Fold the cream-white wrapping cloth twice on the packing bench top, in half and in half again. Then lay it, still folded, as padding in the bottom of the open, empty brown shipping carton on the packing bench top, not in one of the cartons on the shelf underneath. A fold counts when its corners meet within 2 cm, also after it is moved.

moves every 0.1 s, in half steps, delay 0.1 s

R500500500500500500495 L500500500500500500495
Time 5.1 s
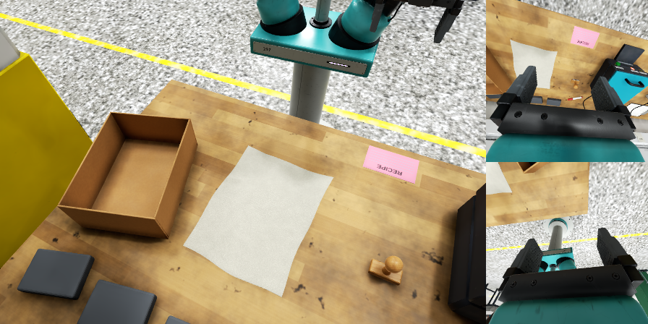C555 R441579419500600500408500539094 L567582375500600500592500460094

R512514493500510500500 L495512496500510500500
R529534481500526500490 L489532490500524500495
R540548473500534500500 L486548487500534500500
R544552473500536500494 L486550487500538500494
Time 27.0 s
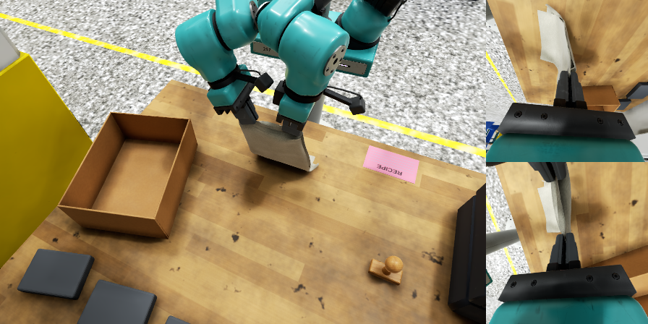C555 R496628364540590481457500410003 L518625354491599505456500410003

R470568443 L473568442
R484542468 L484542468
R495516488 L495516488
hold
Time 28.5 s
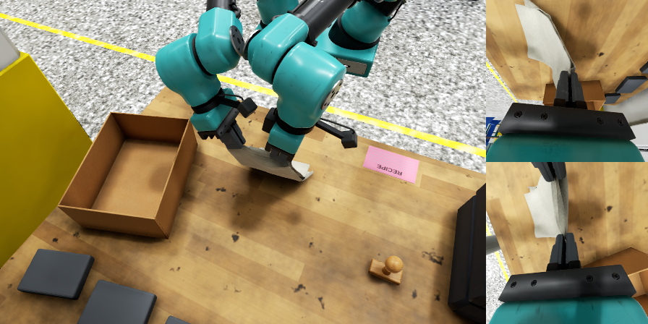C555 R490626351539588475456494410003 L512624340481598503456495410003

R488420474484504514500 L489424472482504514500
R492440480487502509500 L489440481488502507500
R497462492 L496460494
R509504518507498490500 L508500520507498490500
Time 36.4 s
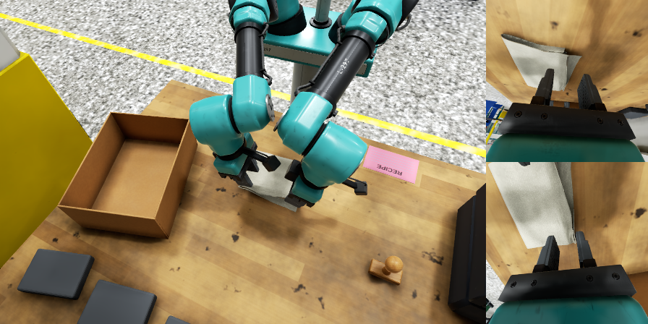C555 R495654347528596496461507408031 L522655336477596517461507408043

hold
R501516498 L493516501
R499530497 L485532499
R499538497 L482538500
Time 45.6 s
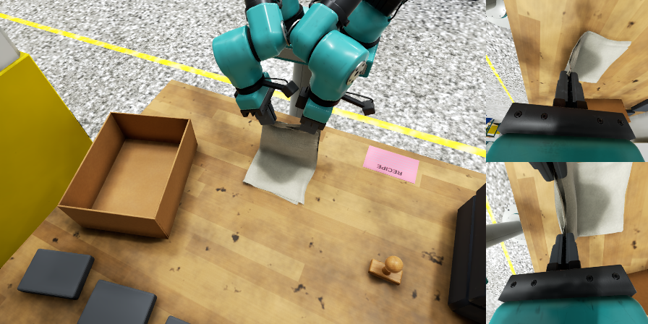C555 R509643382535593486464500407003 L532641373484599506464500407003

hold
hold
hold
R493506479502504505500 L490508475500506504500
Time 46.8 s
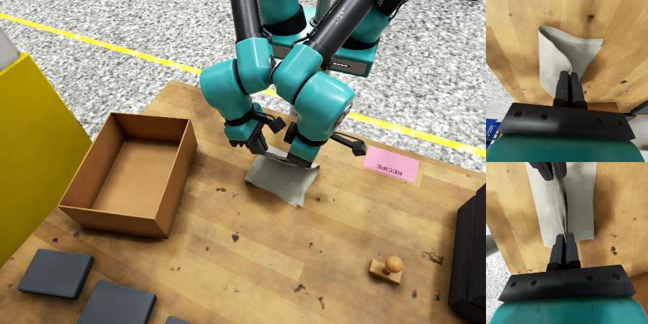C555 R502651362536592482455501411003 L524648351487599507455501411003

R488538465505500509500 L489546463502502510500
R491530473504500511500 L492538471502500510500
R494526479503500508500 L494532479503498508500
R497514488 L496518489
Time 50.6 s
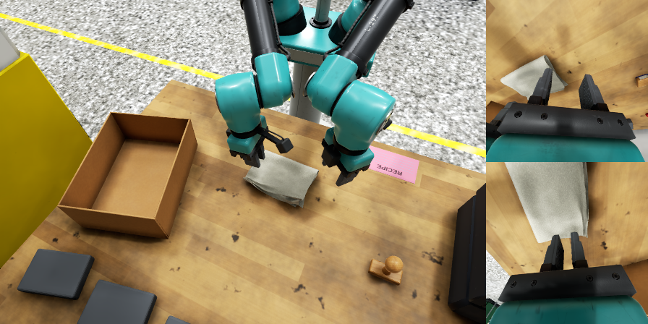C555 R499654357517598491454500411012 L544649345497600504544505410044

R480506468493506488492 L439528479504436502492
R480506468494506486500 L441530480504436502500
R481504471493504488500 L444528482504440502500
R489504481495502493500 L466516488501464503500
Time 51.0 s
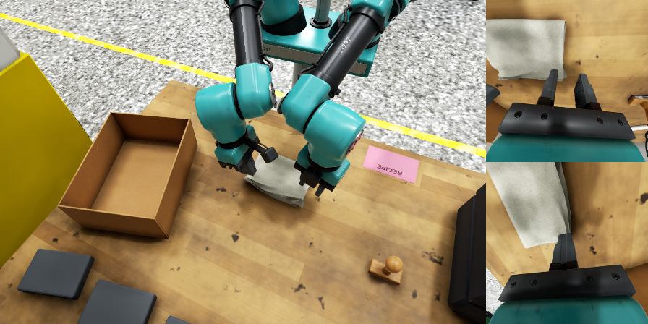C555 R495655350526595485451500413000 L531656340494600505581508441032

R497500492499502497500 L488504497
hold
R499502502500500500500
L500500500500500500500
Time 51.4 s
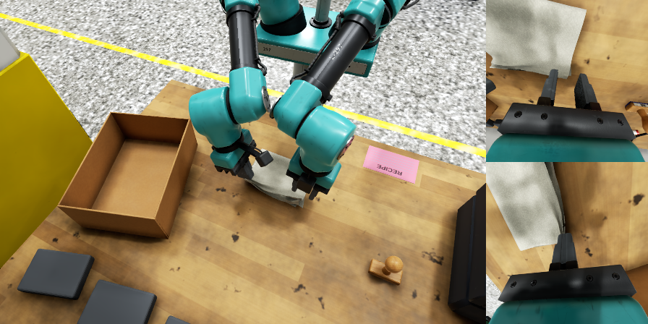C555 R494655349528595484450500413000 L528657340492600504586509450032

R500500500
R500502500 L501504498
R502516501 L499518497
R503530504 L494534495
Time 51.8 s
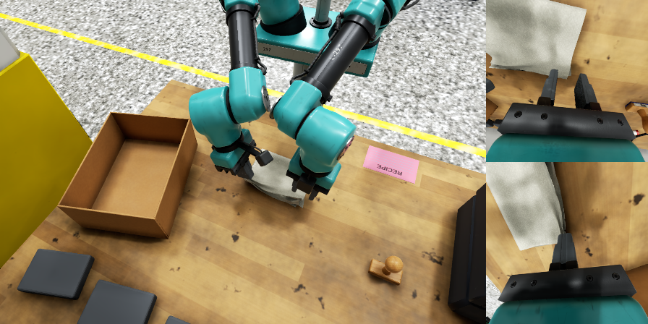C555 R494656349528595484450500413000 L528657339492600504586509450032

R505532504 L490534488
R502524505 L490526484
R504520506 L492522485
R504520506 L493520488
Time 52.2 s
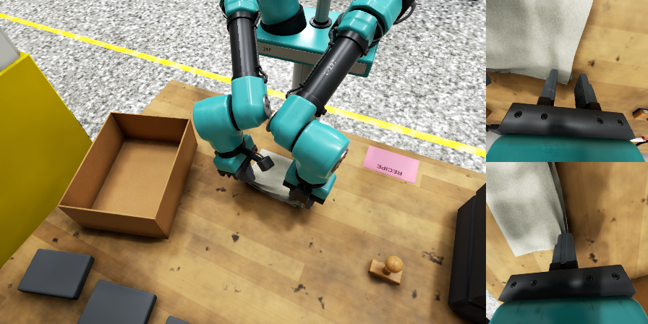C555 R495662350528595484450500413000 L526664337492600504586509450032

R503518504 L495518493
R501516503 L497518496
L499512497
R500502500
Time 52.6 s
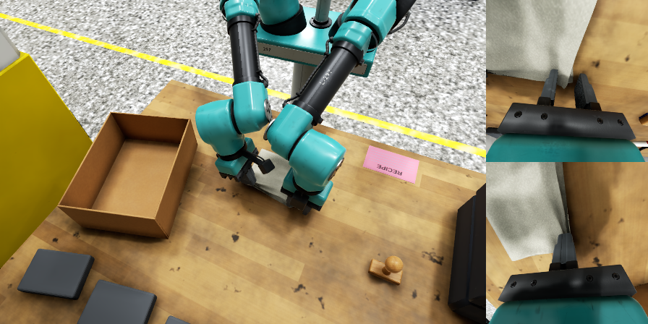C555 R495665351528595484450500413000 L525668335492600504586509450032

hold
hold
hold
R500502500 L496502503503500504496
R500504500 L494504504504500506489
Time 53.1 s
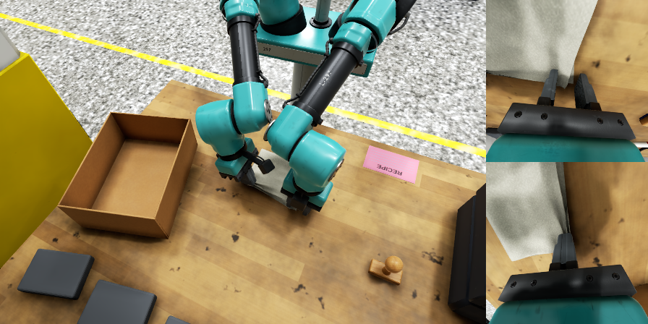C555 R495665351528595484450500413000 L525668335492600504586509450032

L491504505505500507500
L491504505505500507500
L494504504
L496504505501500503500
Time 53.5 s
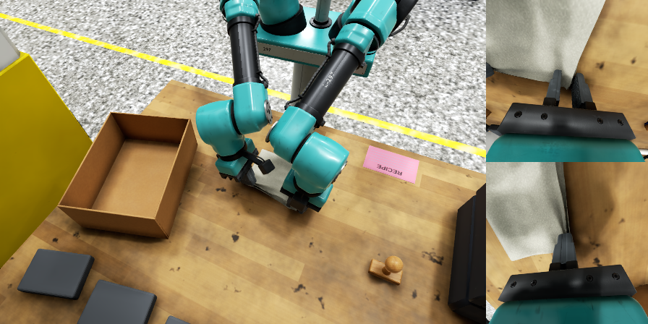C555 R495666351528595484450500413000 L524668336487599508586515451021

L496504503501500503493
hold
L498504499500500500497
hold
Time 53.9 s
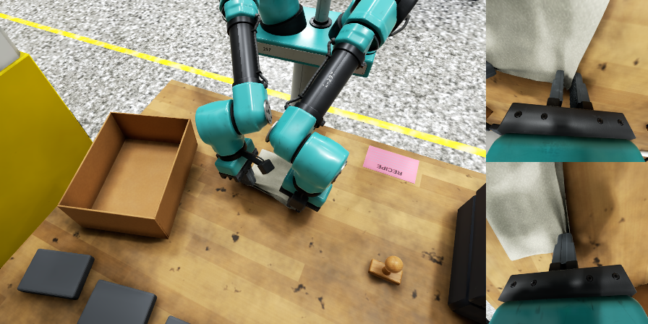C555 R495666351528595484450500413000 L523668336486599508585516450013

L500504500
hold
L500504500500500500510
L504504497498500499500
R500498500 L509502495497500496516
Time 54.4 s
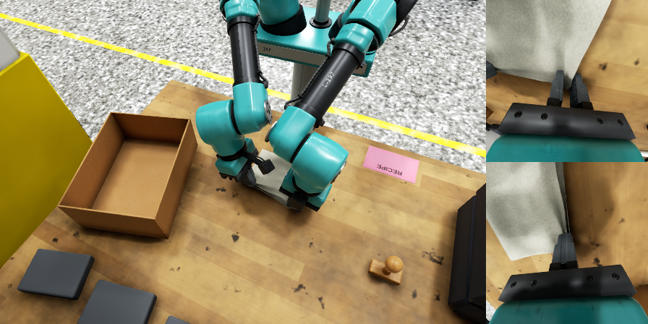C555 R495666351528595484450500413000 L523668336486599508585516450019

R500486500 L514492494496500494500
R500472500 L515476496495500493510
R501454503 L514456503495500493500
R502446505 L514448507
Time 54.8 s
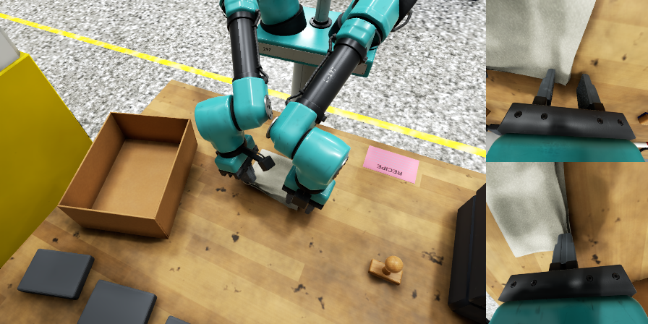C555 R495662351528595484450500413000 L526664336491599505586511450040

R503462504 L510464507499500497500
R502486501 L503486504
hold
L500500500
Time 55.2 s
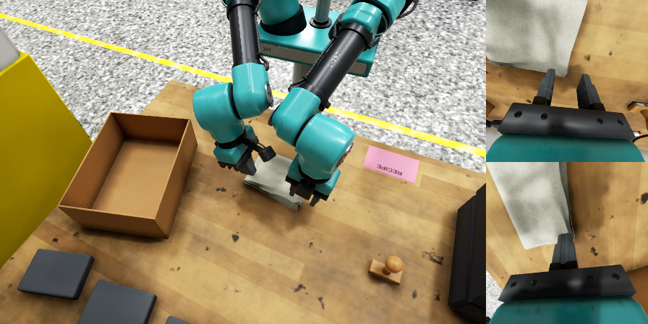C555 R495655351528595484450500413000 L527658337492600505586509450040

R503500504502500501516 L506500501500502500497
R517498520506498510500 L536488509498518499500
R534494539510498520531 L569476518496532498496
R545488549513498524500 L590468522495540497500
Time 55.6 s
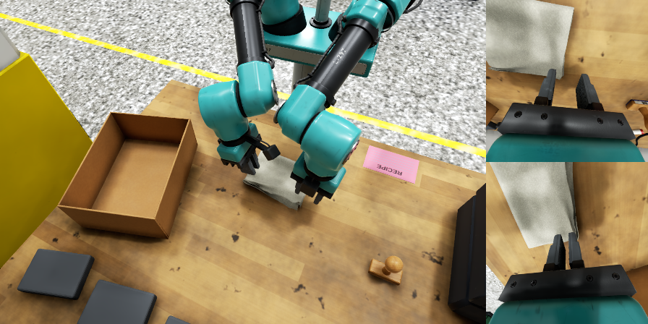C555 R498655354524596487451500413014 L532657338493600504581508443033

R545490553515496525531 L591468522495544496496
R547490554515496528500 L592468525495544496500
R544490551515498525500 L594468526495544496495
R529494532510498516500 L599466526495546496500
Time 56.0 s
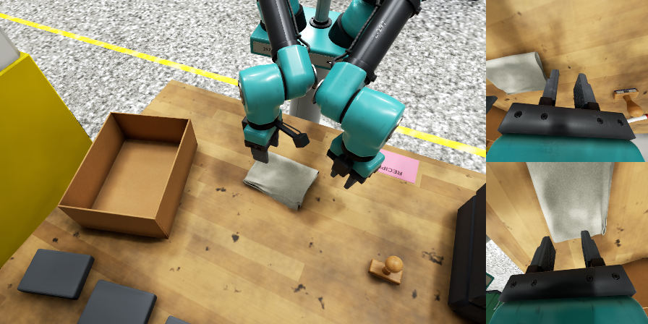C555 R508653366505600497453500412050 L552650344497600502559504420025

L591468522495544496500
L558480513497526496500
hold
hold
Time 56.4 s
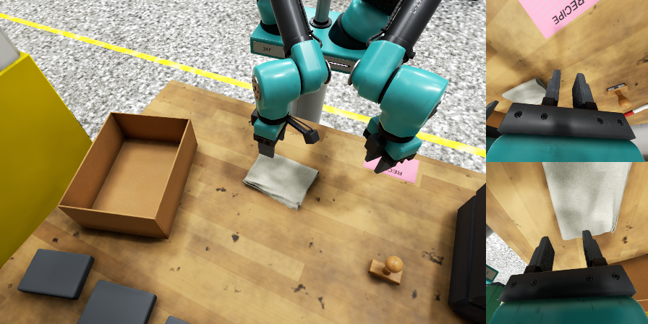C555 R510652369500600500453500412050 L568644348499600500537500407024

hold
R500500500 L467508495501518507496
L435514488501538516491
L420518486501546521500
L423516485502544523496
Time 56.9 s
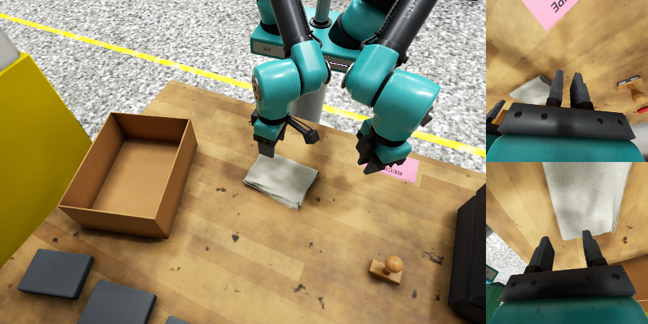C555 R510652368500600500453500412050 L561646346494600501524502403015

L420518486502544523500
L420518486502546523497
L419518487500546522500
L419518487500546522495
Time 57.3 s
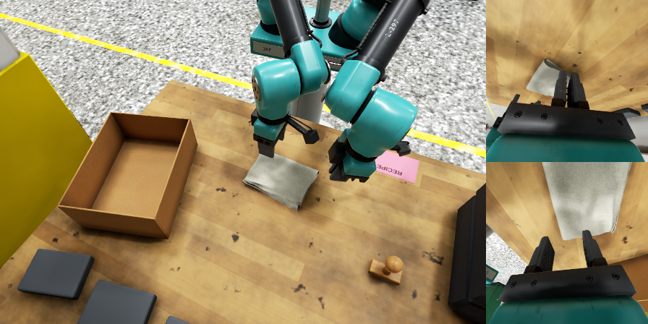C555 R510652369500600500453500412050 L544650343479597507490505401005

L419518487502548523500
L423522485502546523500
L444534482501530516500
L467544482501514507500
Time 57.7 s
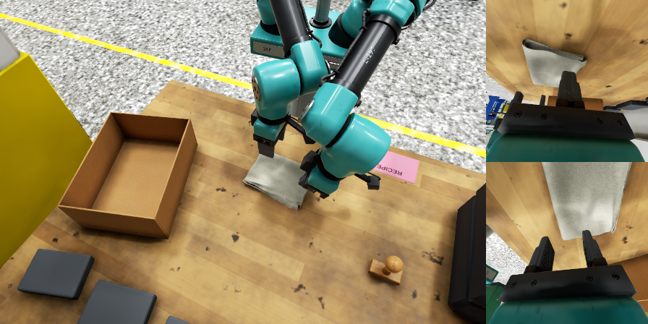C555 R510652369500600500453500412050 L526654340467593518456501410000

L483538480501504503500
L489528481
L494522484
L496518489
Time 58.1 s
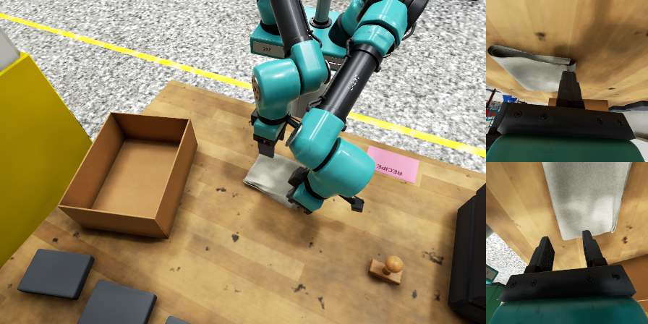C555 R510652368500600500453500412050 L521662336465591521450501413000

L498510495
L499500497
L500478500
L504460502
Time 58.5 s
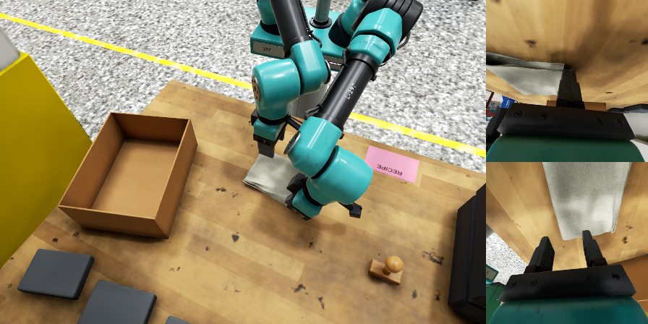C555 R510652368500600500453500412050 L521664334465591521450500413000

L522456506497500496500
L542462509495498491500
L560470514493496488500
L569480518492494485500
